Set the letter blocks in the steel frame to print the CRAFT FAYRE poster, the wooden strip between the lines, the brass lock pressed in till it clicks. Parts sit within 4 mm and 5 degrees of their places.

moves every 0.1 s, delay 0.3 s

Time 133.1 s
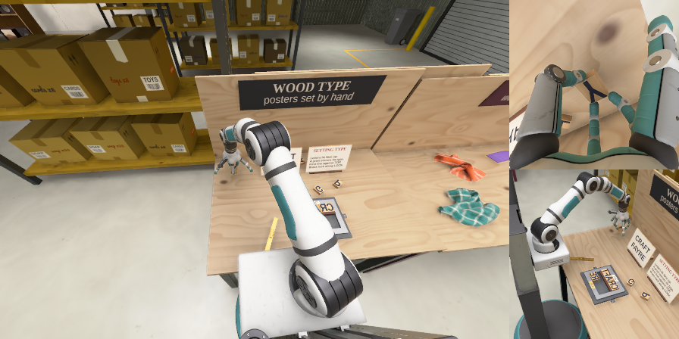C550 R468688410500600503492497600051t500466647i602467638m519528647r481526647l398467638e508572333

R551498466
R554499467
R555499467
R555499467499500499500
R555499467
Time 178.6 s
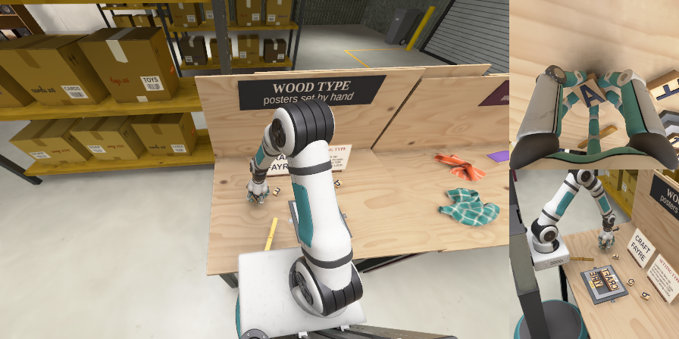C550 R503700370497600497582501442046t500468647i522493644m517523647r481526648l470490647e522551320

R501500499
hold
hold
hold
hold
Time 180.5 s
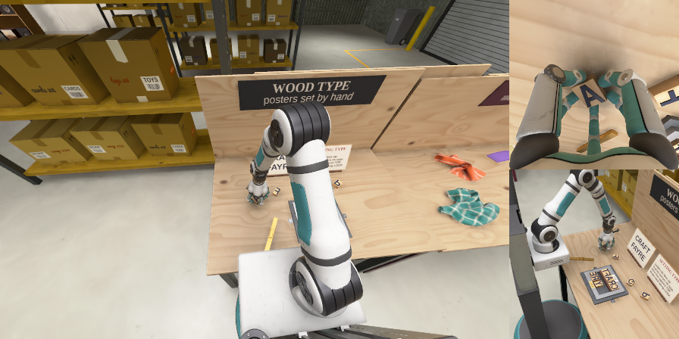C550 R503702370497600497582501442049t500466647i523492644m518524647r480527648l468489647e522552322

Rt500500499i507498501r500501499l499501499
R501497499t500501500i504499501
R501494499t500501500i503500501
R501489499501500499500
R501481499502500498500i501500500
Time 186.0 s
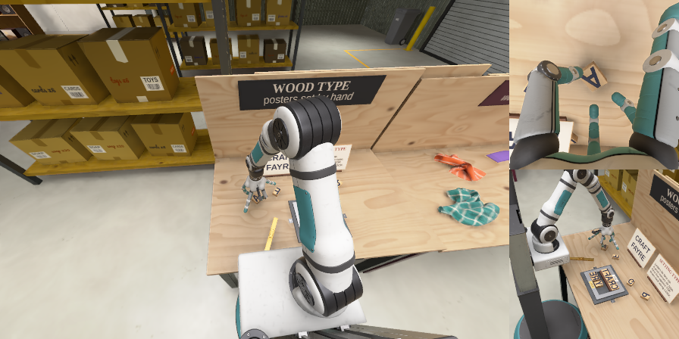C550 R500692370500600500428500569066t500459646i611464631m524533647r476533646l388464630e522546314

hold
R501502500
R501506499
R501511499
R501515499
R501515499
R501513499
R501507500
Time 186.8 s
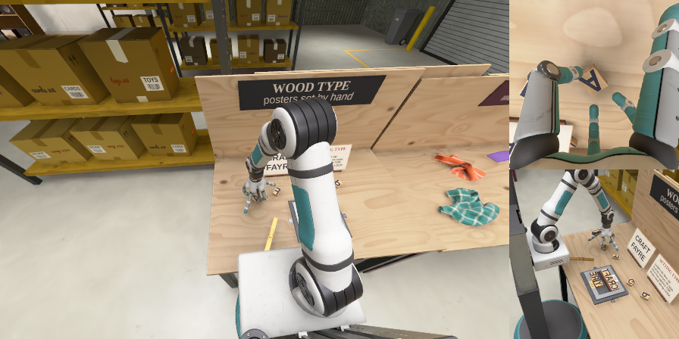C550 R500695370500600500428500569066t500459646i611464631m524533647r476533646l388464630e522548316

R501503499
hold
R501499499
hold
hold
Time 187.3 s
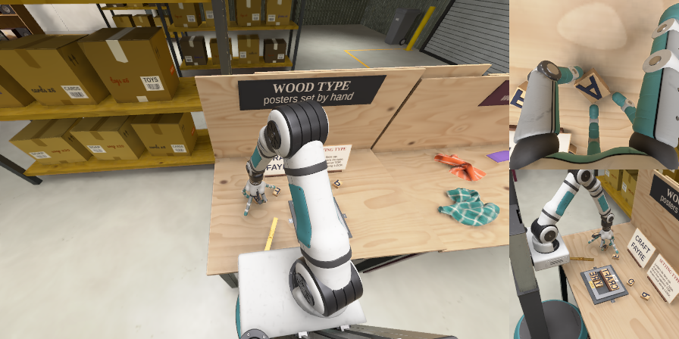C550 R501700370500600500428500569066t500459646i611464631m524533647r476533646l388464630e520551320

Rt500501500i502499498m499498500r501500500l499500499
Rt500505500m497496500r503497500
Rt500508500m495493500r505494500
Rt500510500m497496500r506492500
Rt500505500m497496500r502497500
Rt500501500m499499500r499500500
Rt500503498i499501501m497496498r501498499l499500499
Ri497501503m498497498l501500501
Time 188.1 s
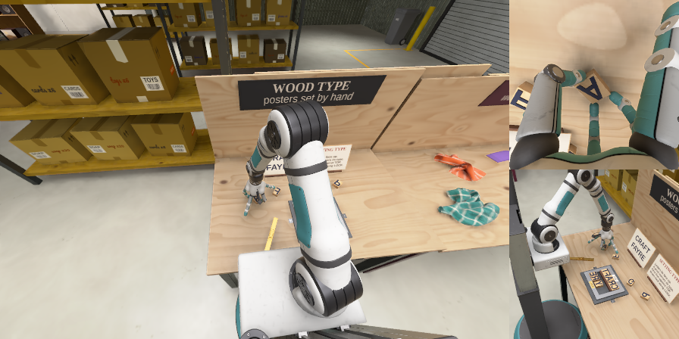C550 R501700370500600500428500569053t500466647i613463629m521528647r480528647l390464632e520551320

Rt500504499i496501504m498496499r503497499l502500502
R501495499t500504499i497501503r502497499
R501490499i497501502l502501501
R502483499l501501501
R505477498l502501502
R513475495500502500500l504501503
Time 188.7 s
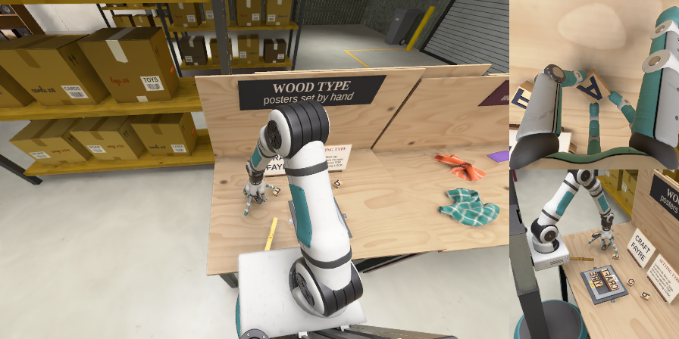C550 R501699370500600500428500569052t500466647i609465633m520527647r480528646l392465634e520550319

R523477490500505500500l502500502
R537484486500508501500
R549491482500511500500i504499497l501500500
R556496479500513500500l500501500
R559499477500513500500
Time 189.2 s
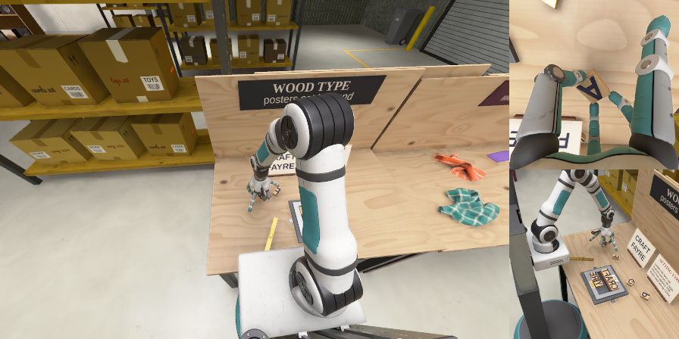C550 R508688367500600500431500573052t500466647i602467638m520527647r480528646l396466636e526543312

R560500477500513499500l502501501
R560499477499513499500
R560499477499513499500
R561500477500513499500
R561500477500513499500
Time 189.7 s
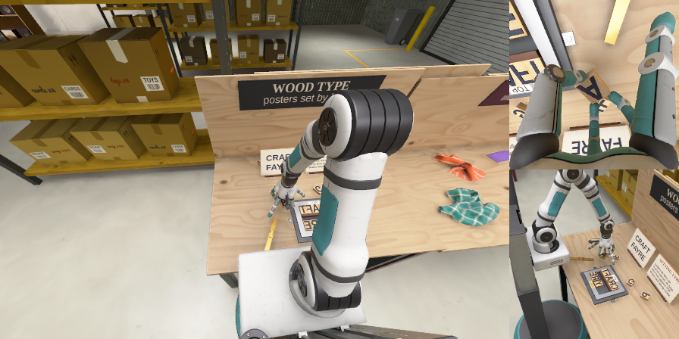C550 R538687356499600500450500587052t500466647i605466636m520527647r480528646l397467637e539537304

R561499477500513499500
R560499477500513499500
R558500478500513499500
R553502481499512499500
R545504484499510499500
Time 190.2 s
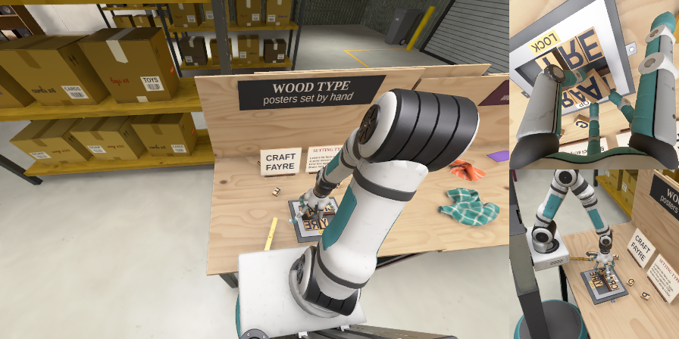C550 R570687343499600500473500596052t500466647i605466636m520527647r480528646l398467638e552535298

R531505489500507499500
R519505493500504499500
R508504497
R502502499
R500500500
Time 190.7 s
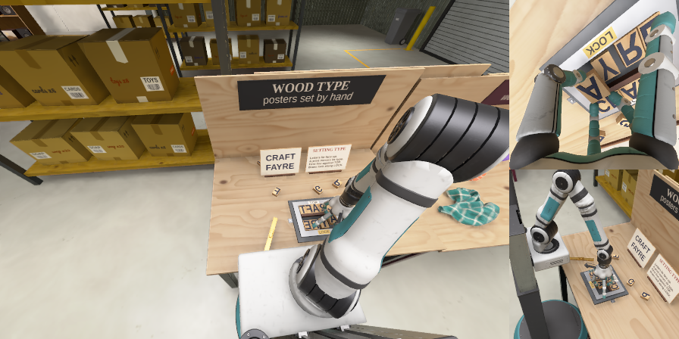C550 R592689335499600500491500600052t500466647i605466636m520527647r480528646l398467638e563537295

hold
hold
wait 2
R499499499
Rr500497500
hold
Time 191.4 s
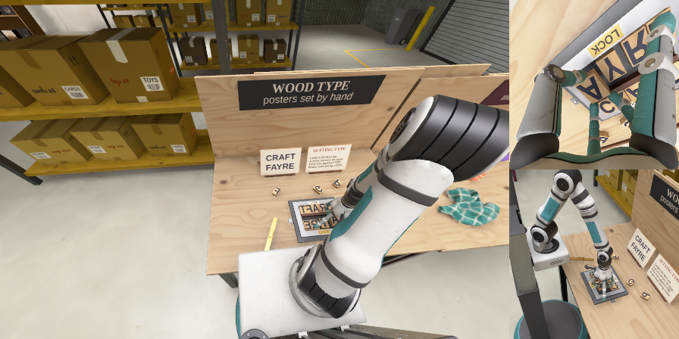C550 R594690335500600500491500600052t500466647i605466636m520527647r480528646l398467638e565537296

R500500500
hold
hold
hold
hold
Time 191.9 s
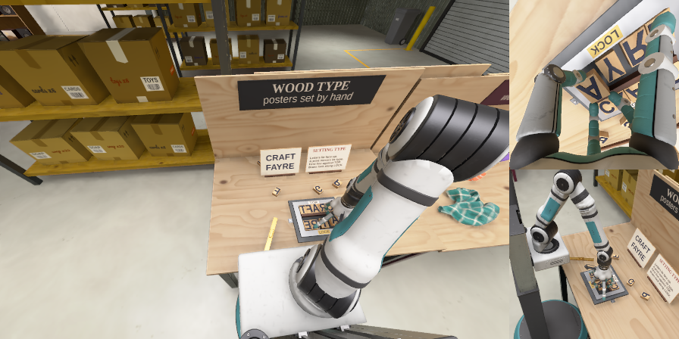C550 R594690335500600500491500600052t500466647i605466636m520527647r479528647l398467638e565537296

Rm499496499r502497499
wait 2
R500501499
R500504499
R500509499
R500513499
R500513499
